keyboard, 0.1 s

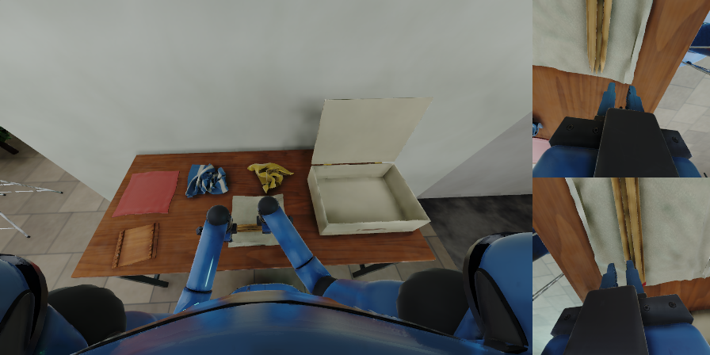R 6 797 298, 0 100 0, -4 0 100, 20. L -163 781 258, -1 100 3, 5 3 -100, 23. Base. Camera 858, 0 80 60, 100 0 0

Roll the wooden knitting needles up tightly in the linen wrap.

R> d8 s7 x1 L> d7 f2 s2 x3
